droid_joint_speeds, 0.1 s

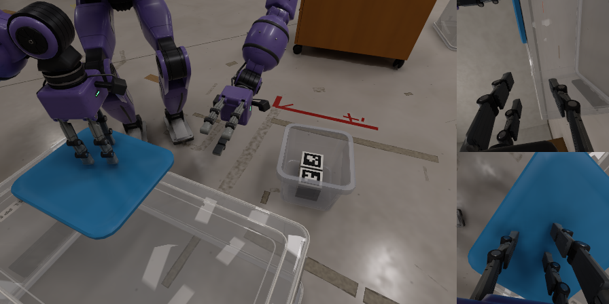R joints 71 57 -47 126 -128 96 3, 485 -106 394, 1 0 -100, 95 -32 1, 49. L joints 31 61 -44 101 -127 -38 75, 519 152 361, 77 -63 -8, -8 2 -100, 57. Torso joints 72. Camera 965 32 782, -67 22 -71, 33 94 -2

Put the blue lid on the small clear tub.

[0.16, 0.12, 0.22, 0.22, 0.34, 0.24, 0.09, 0.61, 0.28, 0.09, -0.50, 0.09, -0.54, -0.10, 0.17, 0.58, 0.000]
